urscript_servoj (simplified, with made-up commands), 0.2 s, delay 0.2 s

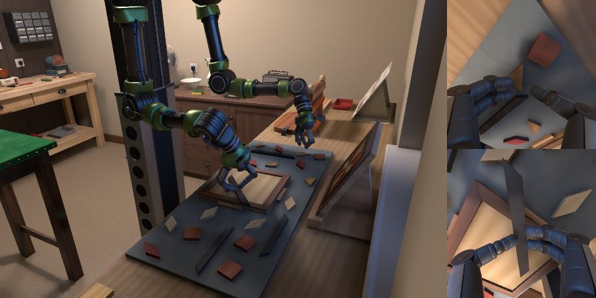R joints 14 -11 107 34 -74 120, 436 -251 66, 0 -1 -100, -73 -68 1, 10, tips 0 -14 129, 12 13 131, -12 13 131. L joints 3 2 91 33 -70 122, 526 185 55, 1 0 -100, 65 -76 1, 25, tips 0 22 130, 12 -20 131, -12 -20 131. Torso joints 786. Base. Camera 841 -1023 581, -46 80 -39, 87 48 -5
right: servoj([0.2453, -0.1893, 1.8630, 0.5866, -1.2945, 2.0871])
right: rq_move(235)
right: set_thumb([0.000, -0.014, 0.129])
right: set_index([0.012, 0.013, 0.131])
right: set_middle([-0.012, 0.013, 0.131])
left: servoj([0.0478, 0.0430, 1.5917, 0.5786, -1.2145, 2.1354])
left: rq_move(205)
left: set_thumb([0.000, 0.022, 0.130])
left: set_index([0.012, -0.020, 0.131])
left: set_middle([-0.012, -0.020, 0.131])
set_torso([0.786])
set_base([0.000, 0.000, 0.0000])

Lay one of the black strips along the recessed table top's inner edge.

right: servoj([-0.0822, -0.1437, 1.8158, 0.6617, -1.4339, 1.8891])
right: rq_move(255)
right: set_thumb([0.000, -0.011, 0.127])
right: set_index([0.012, 0.011, 0.130])
right: set_middle([-0.012, 0.011, 0.130])
left: servoj([0.0480, 0.0467, 1.5368, 0.5902, -1.1723, 2.1052])
left: set_thumb([0.000, 0.021, 0.129])
left: set_index([0.012, -0.021, 0.131])
left: set_middle([-0.012, -0.021, 0.131])
set_base([0.000, 0.000, 0.0004])
